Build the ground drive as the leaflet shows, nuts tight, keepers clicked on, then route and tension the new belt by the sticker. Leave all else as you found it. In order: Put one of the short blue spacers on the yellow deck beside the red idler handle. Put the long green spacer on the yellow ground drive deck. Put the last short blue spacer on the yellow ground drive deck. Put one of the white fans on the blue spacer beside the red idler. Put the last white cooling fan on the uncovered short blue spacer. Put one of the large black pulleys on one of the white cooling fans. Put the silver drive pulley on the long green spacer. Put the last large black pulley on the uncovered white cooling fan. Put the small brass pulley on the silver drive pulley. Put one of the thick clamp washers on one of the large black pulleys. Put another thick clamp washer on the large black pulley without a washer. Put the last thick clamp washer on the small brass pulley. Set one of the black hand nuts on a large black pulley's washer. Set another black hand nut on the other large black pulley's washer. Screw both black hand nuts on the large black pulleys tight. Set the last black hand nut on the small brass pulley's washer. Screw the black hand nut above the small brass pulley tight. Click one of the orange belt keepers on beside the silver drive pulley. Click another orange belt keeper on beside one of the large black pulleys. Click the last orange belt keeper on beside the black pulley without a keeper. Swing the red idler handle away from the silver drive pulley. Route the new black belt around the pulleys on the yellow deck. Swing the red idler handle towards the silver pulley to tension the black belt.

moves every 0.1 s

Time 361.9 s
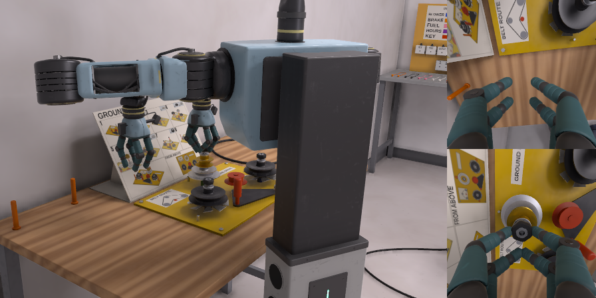C518 R483619616500600500587500451024t519480630i519521631m481506625r481495625e559550616 L438613563500600500573500431028t519522631i519478631m481478631r481521631e413544492

R495499505500556500500t500518493i500471487m500488494r500512494e493499496
R496499508500566500500t500518493r500511494
R497499509500570500500i500471486r500512493
R499499510500572500500
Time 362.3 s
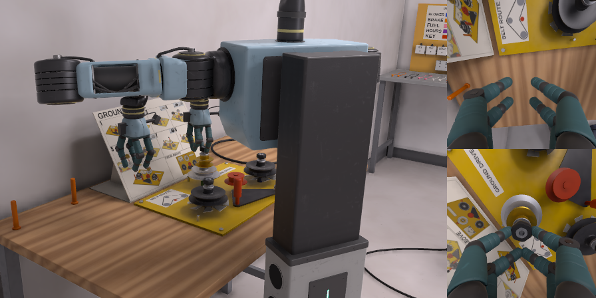C518 R481619619500600500529500404025t519480630i519521630m481506626r481495626e557550615 L438613563500600500573500431028t519522631i519478631m481478631r481521631e413544492

R501499510500572500500i500472487m500489494r500511494e498502498
R504499510500572500500
R506499509500573500500
R508499508500573500500e505499503
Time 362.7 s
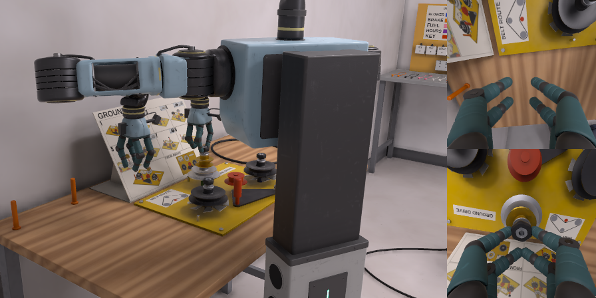C518 R481619622499600500447499415025t519480630i519521630m481506626r481495626e557551615 L438613563500600500573500431028t519522631i519478631m481478631r481521631e413543492

R510499506500572500500e506499504
R511499504500572500500e508500504
R512499502499572500500e509499505
R513499500499573500500
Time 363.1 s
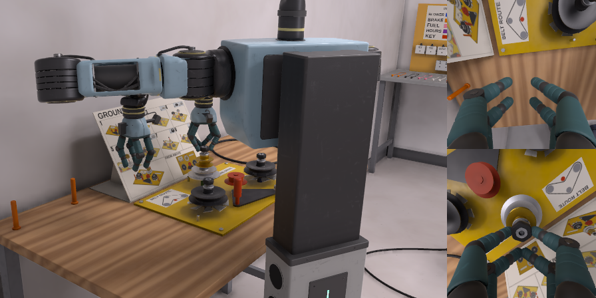C518 R485619625499600500401499484025t519480630i519521630m481506626r481495626e560551617 L438613563500600500573500431028t519522631i519478631m481478631r481521631e413544492

R512499497499573500500
R512499495500572499500t500517493
R510499493500572499500
R509499491500572500500e506502502
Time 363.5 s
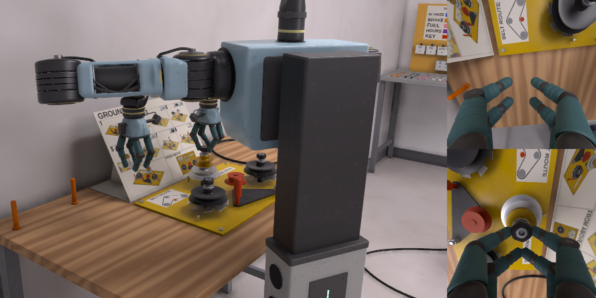C518 R488619623500600500423500564025t518480630i519521630m481506626r481495626e564551618 L438613563500600500573500431028t519522631i519478631m481478631r481521631e413544491

R507499490500573500500e507499502
R505499488499573500500t500519493i500471486m500487493r500512493
R503499488499572500500
R500499488499572500500i500470485m500487492r500513492
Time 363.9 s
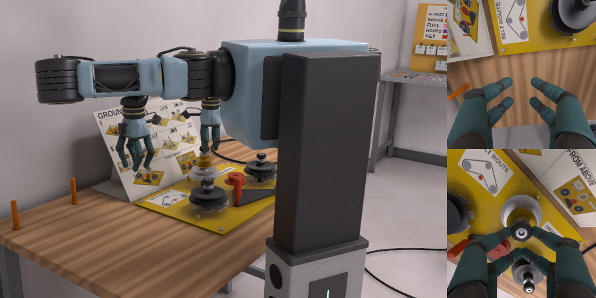C518 R490619620500600500499500600025t518480630i519521630m481506626r481495626e566552619 L438613563500600500573500431028t519522631i519478631m481478631r481521631e413544492

R498499488500572500500e497503498
R496499489500572500500e493503497
R494499491500572500500e493501497
R494499493500561500500t500509497i500484495m500494497r500506497
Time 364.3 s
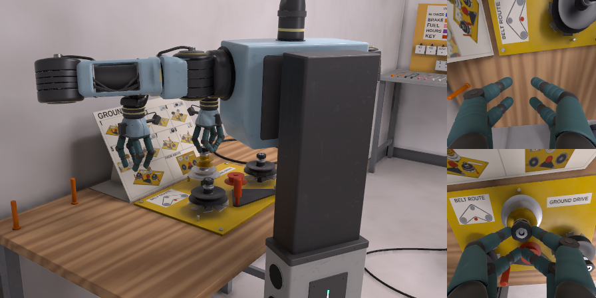C518 R488619616500600500574500567025t518480630i519521630m481506626r481495626e564553618 L438613563500600500573500431028t519522631i519478631m481478631r481521631e413544492

R496499496500540500500t500501500i500501500m500500501r500500501
R499499498500520501500t500498500i500502500m500502500r500498500
Rt500496500i500504500m500504500r500496500
Rt500493500i500505500m500512502r500488502
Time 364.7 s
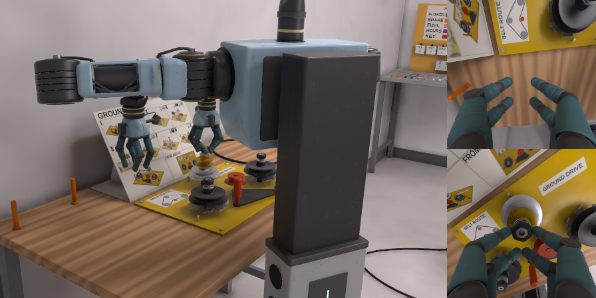C518 R487619616500600500593500536030t518477630i519524631m481508626r481492626e563553618 L438613563500600500573500431028t519522631i519478631m481478631r481521631e413544492

Rt500493500i500505500m500514503r500485503
Rt500498501i500502500m500514504r500486504
Rm500510503r500490503
R501499499500497500500m500507502r500493502
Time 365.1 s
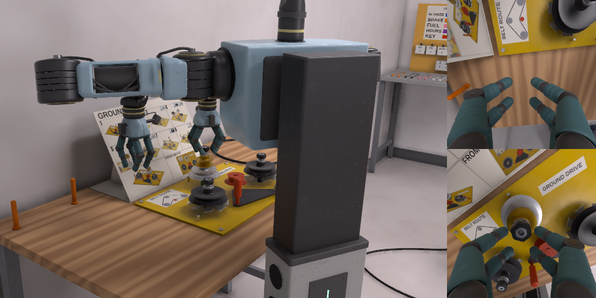C518 R487619616499600500593501536039t518472631i519528631m481523630r481478630e564553618 L438613563500600500573500431028t519522631i519478631m481478631r481521631e413544492

R503499500500484500500
R506499502500468500500
R508500505500449500500
R509500507500437500500r500499500e504497502
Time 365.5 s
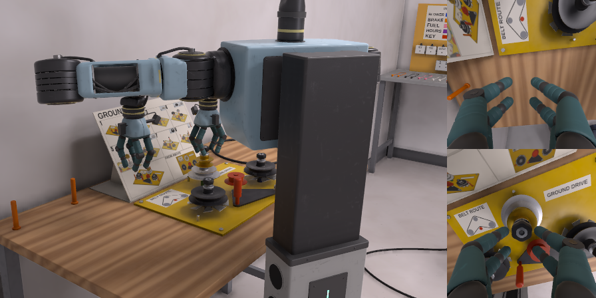C518 R488619616500600500582500557038t518473631i519527631m481526631r481474631e565553618 L438613563500600500573500431028t519522631i519478631m481478631r481521631e413544492

R507500509500429500500e504494502
R505499511501427501500e502494502
R503499512501426501500e500496501
R501499511500425500500e498498499
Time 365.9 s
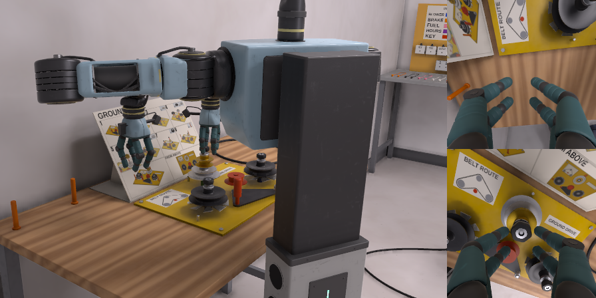C518 R490619619500600500514500599038t518473631i519527631m481526631r481473631e566552619 L438613563500600500573500431028t519522631i519478631m481478631r481521631e413544492

R498499510500425500500e494499498
R495500509500425500500e492498497
R493500508500426501500e492497497
R492499506501426501500
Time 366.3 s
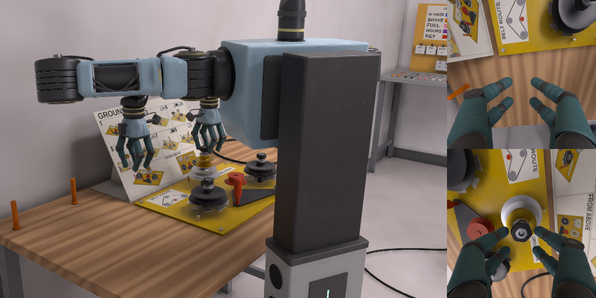C518 R489619623500600499432500574038t518473631i519527631m481526631r481473631e564551618 L438613563500600500573500431028t519522631i519478631m481478631r481521631e413544492

R491499504501425501500
R490499502501425500500
R490499499500425500500e485500493
R490499496500425500500e486498493
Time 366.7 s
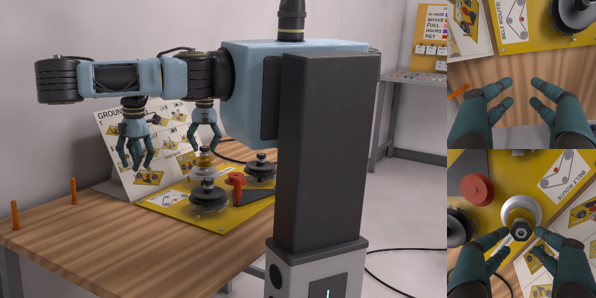C518 R484619625500600500401500484038t518473631i519527631m481526631r481473631e560551617 L438613563500600500573500431028t519522631i519478631m481478631r481521631e413544492

R491499493500425501500e489497495
R493500492501426501500
R495499490501426501500
R497499489501426500500
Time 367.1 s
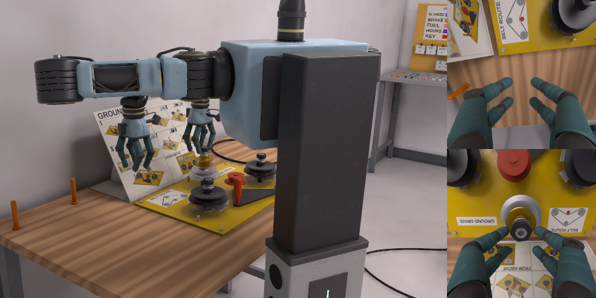C518 R481619623500600500441499419038t518473631i519527631m481526631r481473631e557550615 L438613563500600500573500431028t519522631i519478631m481478631r481521631e413544492

R499499488500425500500e497498498
R502500487500425500500e498498499
R504499488500425500500e503496501
R507499489500427501500t500505500i500496500m500495500r500505500e505498503
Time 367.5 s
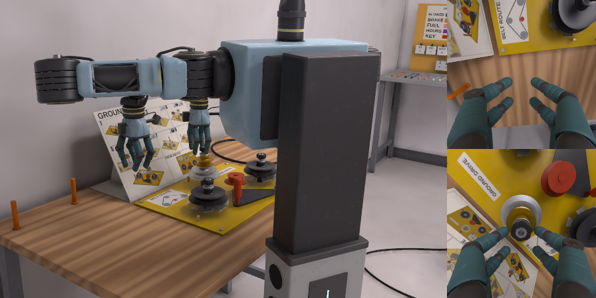C518 R481619618500600500536500407038t518473631i519527631m481526631r481473631e557550615 L438613563500600500573500431028t519522631i519478631m481478631r481521631e413544492

R508499491500434501500e505499503
R508499493500445500500t500505500i500496500m500495500r500505500
R506500496500465500500t500505500i500496500m500495500r500505500
R504500498500482500500t500501500i500496500
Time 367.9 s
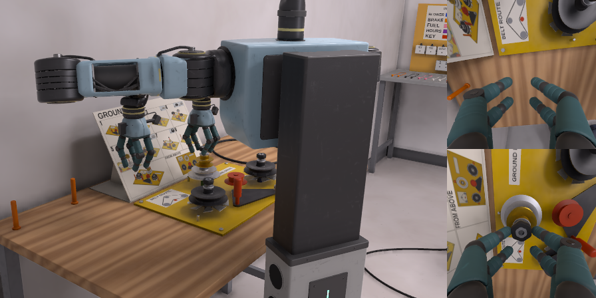C518 R483619616500600500586500450029t518478632i519523631m481521631r481479631e559549616 L438613563500600500573500431028t519522631i519478631m481478631r481521631e413544492

R502500498t500502499i500500501m500499500r500501500
Rt500515494i500479492m500481492r500520492
Rt500528487i500462480m500464479r500536479
Rt500531484i500458474m500462475r500538475
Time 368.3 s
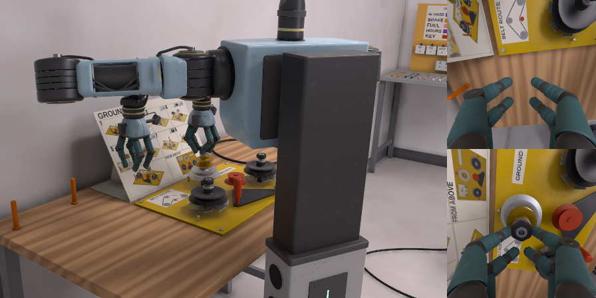C518 R483619615500600499589500455025t518480630i519521631m481506626r481494626e559550616 L438613563500600500573500431028t519522631i519478631m481478631r481521631e413544492

R501499501500509500500t500524489i500466482m500482489r500518489
R499499502500523500500t501517494i500475489m500491496r500509496
R497499504500541500500t501514495i500478491m500494497r500506497
R496499506500556500500t501515495i500477491m500493497r500507497e493499497
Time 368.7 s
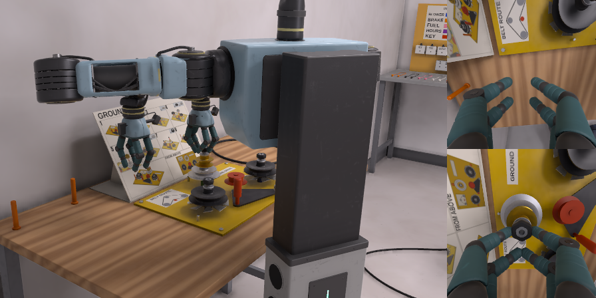C518 R482619616500600499577499436025t518480630i519521631m481506626r481494626e558550616 L438613563500600500573500431028t519522631i519478631m481478631r481521631e413544492

R497499509501565500500t500517494i500475489m500491495r500509495 Le500501501
R498499510501570500500t500518493i500474488m500489494r500511494
R500499511500571500500t500519493i500473488
R502499511500572500500t500518493i500474488
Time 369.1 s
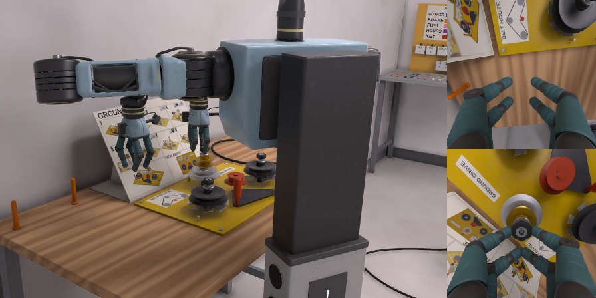C518 R480619620500600500510500400025t518480630i519521631m481506626r481494626e556550615 L438613563500600500573500431028t519522631i519478631m481478631r481521631e413544492

R505499510500572500500i500474489m500490495r500510495
R507499509500572500500
R509499508500572500500e505500503
R511499506500572500500t501517494i500475489m500491495r500509495e506498504
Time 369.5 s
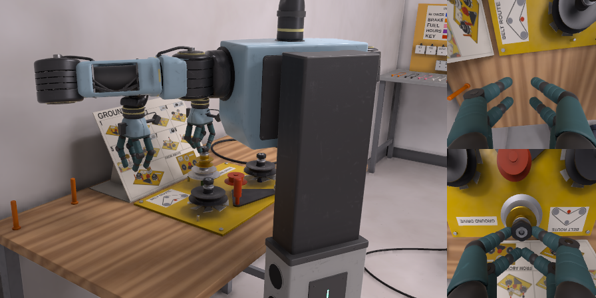C518 R482619623500600500432500427025t518480630i519521631m481506626r481494626e558551616 L438613563500600500573500431028t519522631i519478631m481478631r481521631e413544492

R512499504500572500500
R513499502499572500500
R513499499499572500500
R513499497499572500500e509501504
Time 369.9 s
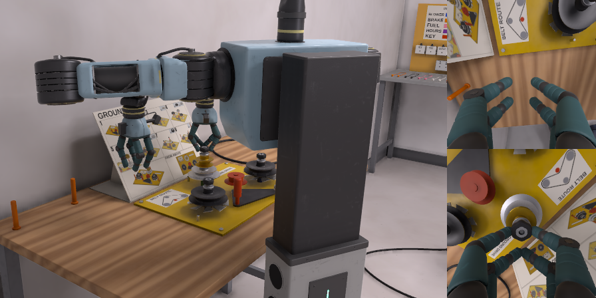C518 R486619625499600500400499502025t518480630i519521631m481506626r481494626e561551617 L438613563500600500573500431028t519522631i519478631m481478631r481521631e413545492

R512499494499571500500e510500504
R510499492500571500500e508500503
R509499490500572500500e507500503
R507499489499572500500
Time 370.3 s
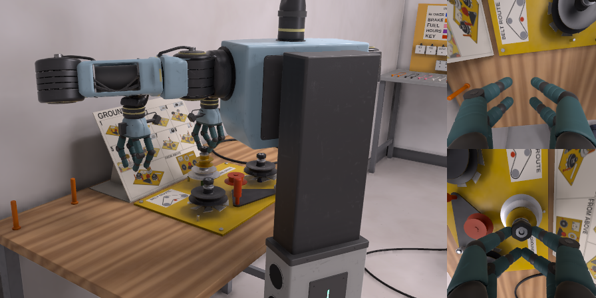C518 R489619623500600500435500576025t518480630i519521631m481506626r481494626e565551619 L438613563500600500573500431028t519522631i519478631m481478631r481521631e413544492

R505499488499572500500
R502499488499572500500
R500499488500572500500e499502499
R497499488500572500500
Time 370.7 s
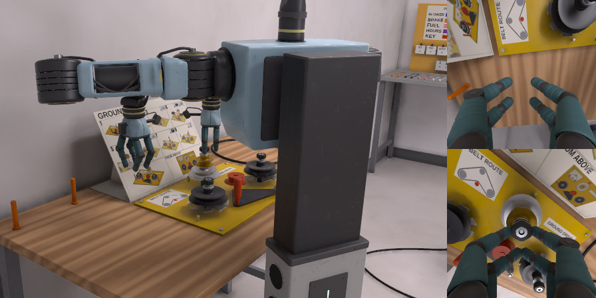C518 R490619619500600500513500599025t518480630i519521631m481506626r481494626e566552619 L438613563500600500573500431028t519522631i519478631m481478631r481521631e413544492

R496499490500560500500t500508498i500487496m500495498r500505498
R497499494500540500500t500499500i500499500m500501500r500501500
R499499497500520500500t500498500i500502500m500502500r500498500
R500499499t500496500i500504500m500504500r500496500
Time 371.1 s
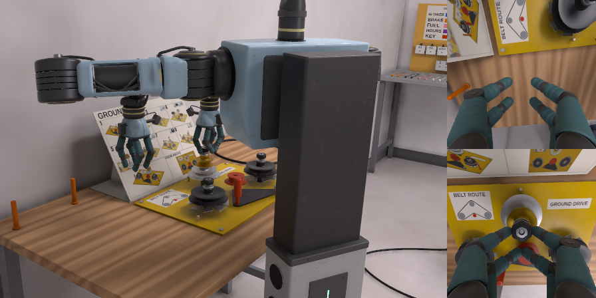C518 R489619617500600500561500579028t518478631i519523631m481507626r481494626e565553618 L438613563500600500573500431028t519522631i519478631m481478631r481521631e413544492

Rt500494500i500506500m500512502r500488502
Rt500494500i500506500m500515503r500485503
Rt500498500i500502500m500514504r500486504
Rm500510503r500490503
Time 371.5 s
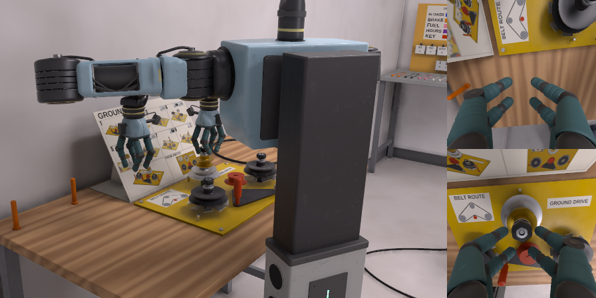C518 R489619617500600500564500577040t518472631i519528631m481520629r481480629e565553618 L438613563500600500573500431028t519522631i519478631m481478631r481521631e413544492

R502499500500498501500m500506502r500494502
R503499501500488501500i500499500m500504501r500496501
R504500503500475500500
R504500505500461500500
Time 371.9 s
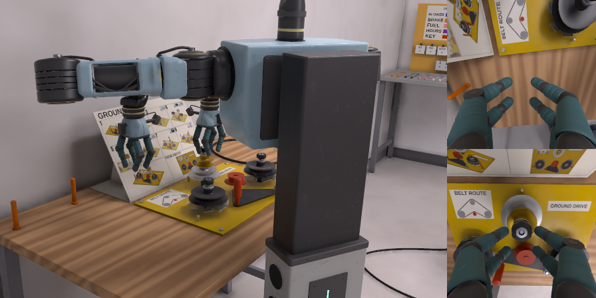C518 R489619617500600500554500584039t518473631i519528631m481526631r481474631e566553619 L438613563500600500573500431028t519522631i519478631m481478631r481521631e413544492

R504500507500451500500r500499500e500495501
R503499508500445500500
R502499509500444500500m500499500r500501500
R500499508500449500500t500509498i500486496m500486496r500515496
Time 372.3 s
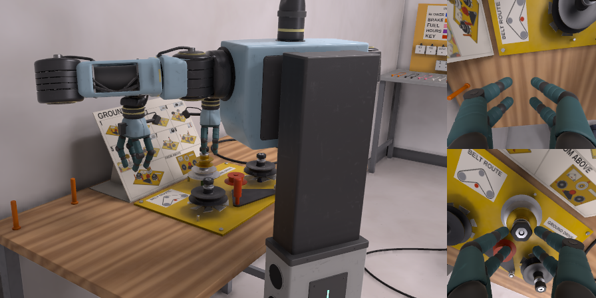C518 R490619620500600500496500600038t518473631i519528631m481526631r481474631e566552619 L438613563500600500573500431028t519522631i519478631m481478631r481521631e413544492

R500499506500457501500t500503500i500497500m500498500r500502500
R500500504500472501500t500513497i500480494m500480494r500520494
Rt500498501i500503501m500505501r500495501
Rt500497501i500504501
